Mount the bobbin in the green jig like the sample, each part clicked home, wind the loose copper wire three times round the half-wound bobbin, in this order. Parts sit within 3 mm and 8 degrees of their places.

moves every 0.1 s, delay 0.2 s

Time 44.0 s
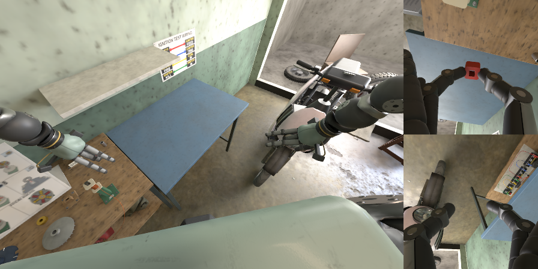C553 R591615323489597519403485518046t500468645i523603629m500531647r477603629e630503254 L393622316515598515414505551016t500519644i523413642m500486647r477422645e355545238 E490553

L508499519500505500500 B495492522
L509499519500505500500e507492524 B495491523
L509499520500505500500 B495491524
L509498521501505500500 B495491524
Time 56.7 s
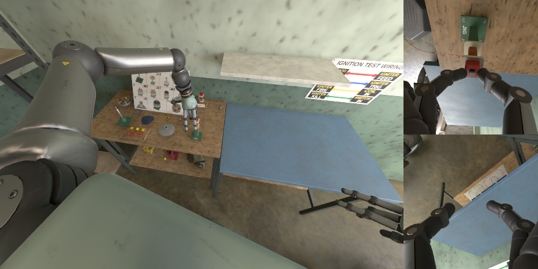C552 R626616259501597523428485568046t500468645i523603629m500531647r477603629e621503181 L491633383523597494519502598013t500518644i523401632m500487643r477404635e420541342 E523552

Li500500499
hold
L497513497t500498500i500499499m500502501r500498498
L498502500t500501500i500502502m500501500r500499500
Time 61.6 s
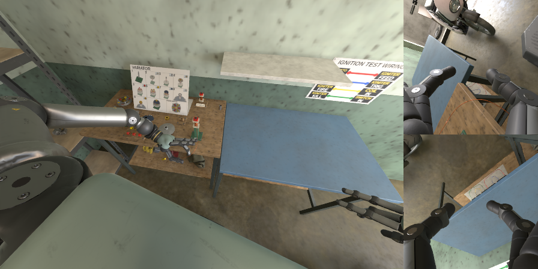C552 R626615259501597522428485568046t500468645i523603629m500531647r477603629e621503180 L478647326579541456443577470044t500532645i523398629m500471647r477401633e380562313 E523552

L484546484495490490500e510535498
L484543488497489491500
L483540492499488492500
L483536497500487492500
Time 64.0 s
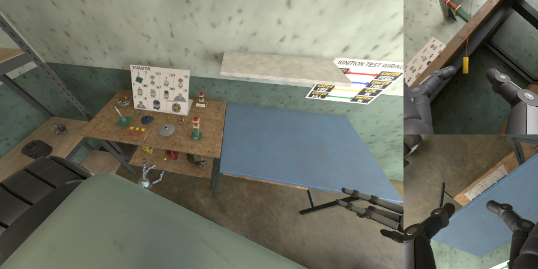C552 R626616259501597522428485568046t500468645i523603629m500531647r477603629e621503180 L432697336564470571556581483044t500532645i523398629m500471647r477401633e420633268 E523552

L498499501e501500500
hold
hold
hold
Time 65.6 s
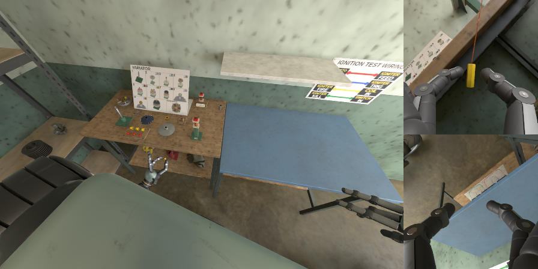C552 R626615259501597522428485568046t500468645i523603629m500531647r477603629e621503180 L439693349556466576561578489023t500523645i523398629m500482647r477401633e421634266 E523552

Lt500496500m500505500
Lt500496500m500505500
Lt500496500m500505500
Lt500496500m500505500
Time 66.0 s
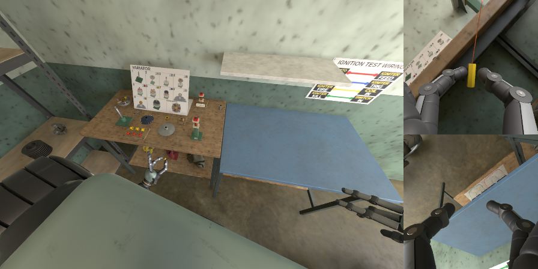C552 R626615259501597522428485568046t500468645i523603629m500531647r477603629e621503180 L439693348556466576561578489013t500519645i523398629m500488647r477401633e421634266 E523552

Lt500499501m500503500
Lt500488495i500502502m500520489r500498498
Lt500475486i500505504m500537473r500501500
R499496499e500496500 L500496500t500466478i500506505m500546459r500504503e501496500
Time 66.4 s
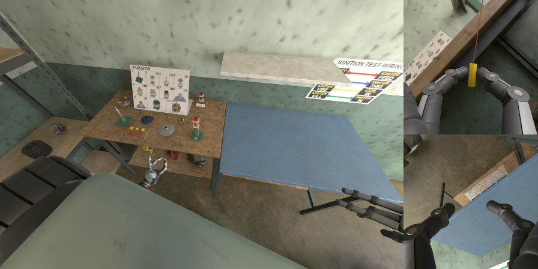C552 R626615259501597522428485568046t500468645i523603629m500531647r477603629e621503180 L439693348556466576561578489008t500517645i523398629m500491647r477401633e421634266 E523552

R499489499e500490500 L500490500i500506505m500545461r500505504e501490500
R499482499e500484500 L499483499i500506505m500546461r500504503e500483499
R499477499e499479500 L499477499i500507505m500546460e497480495
R499474499e498477499 L499474499t500469481i500507505r500502501e494478491
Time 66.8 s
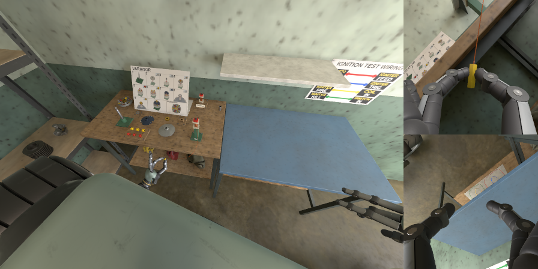C552 R626615259501597522428485568046t500468645i523603629m500531647r477603629e621504180 L439693349556466576561578489003t500513643i523404634m500493646r477408638e421635266 E523552

R499476499e499479499 L499477499i500507504e497479494
R499479500e501481500 L499479500i500507504r500502501e500480499
R499481500e501481501 L500480500i500507504r500504502e501480500
R500480499e500480500 L500480499i500507504r500505503e500480500
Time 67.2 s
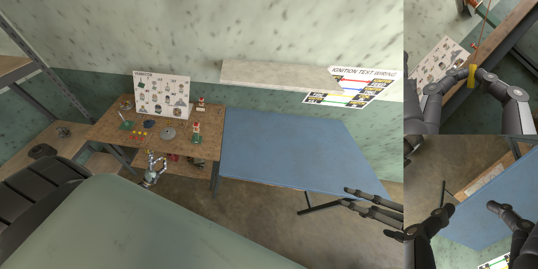C552 R626613259501597522428485568046t500468645i523603629m500531647r477603629e620503180 L439692349556466576561578489003t500513643i523412640m500493646r477411640e420634264 E523552

R499479499e500480500 L499480499i500507503r500505503e501480500
R499480499e501481500 L499481499r500505502e501481500
R499481499e501481501 L500481499e501481501
R499482499e501481501 L499481499e502481501
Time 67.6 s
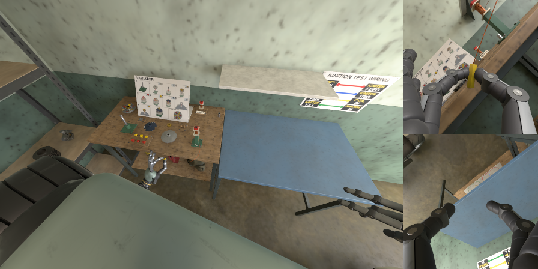C552 R626614259501597522428485568046t500468645i523603629m500531647r477603629e620503180 L439692349556466576561578489003t500513643i523420644m500493646r477416643e419634264 E523552

R499480499e501481500 L500480500i500501501r500504502e501480500
R499480499e501481500 L500481500e501480501
R499484499e503483502 L499484499e506481508
R499491499e504489502 L499491499e507487510
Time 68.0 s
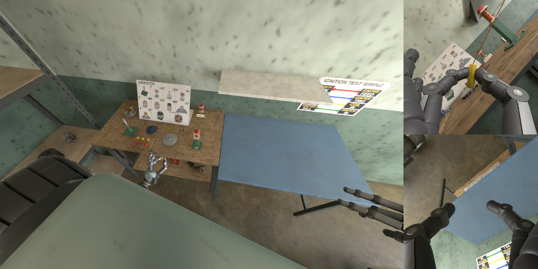C552 R626614259501597522428485568046t500468645i523603629m500531647r477603629e620504180 L440692349556466576561578489003t500513643i523422645m500493646r477420644e420634264 E523552

Le504495505
hold
hold
hold
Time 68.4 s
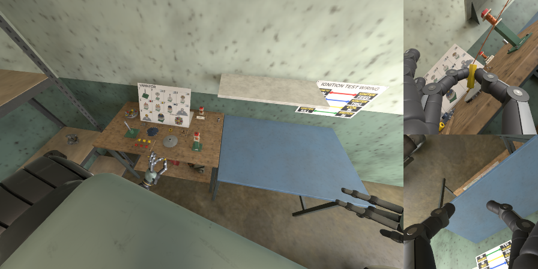C552 R626616259501597522428485568046t500468645i523603629m500531647r477603629e621503180 L439694348556466576561578489003t500513643i523423645m500493646r477422645e422634267 E523552

hold
L491494498500503507500
L483488497501506514500
L476484494502509518500
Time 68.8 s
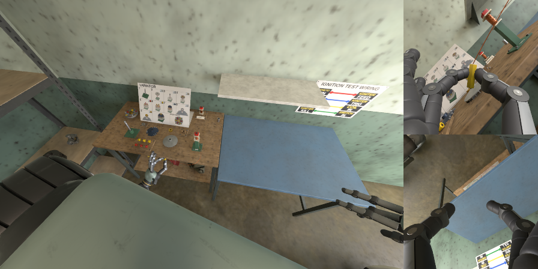C552 R626615259501597522428485568046t500468645i523603629m500531647r477603629e621503180 L439693348557467575561579489003t500513643i523423646m500493646r477423645e422634267 E523552

L475482494502510520500
L475480494501511521500
L476480493501511521500
L476480493502511522500
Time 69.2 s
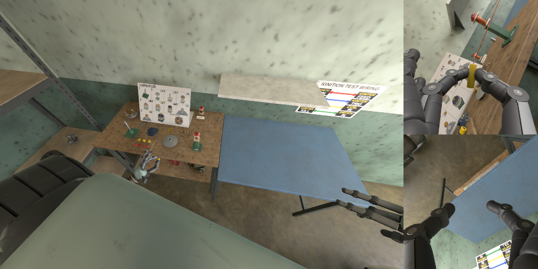C552 R626615259501597522428485568046t500468645i523603629m500531647r477603629e621503180 L430687346573484566534593485003t500513643i523423646m500493646r477423645e401624261 E523552

L478481494502511521500
R500500499 L478481494502511521500
L478480494502511521500
L476482498501511521500
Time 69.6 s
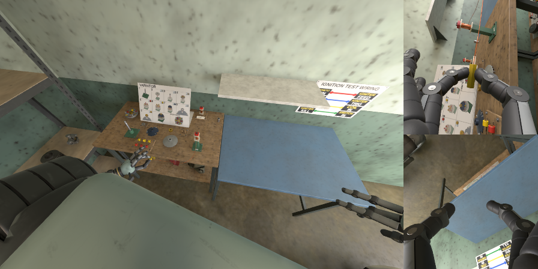C552 R626615259501597522428485568046t500468645i523603629m500531647r477603629e622503180 L420679343585509553499599484003t500513643i523423646m500493646r477423645e378603265 E523552

L473483505501511522500
L471488522502508521500
L469492539504506520500t500470482m500547459
L474494551505504520500
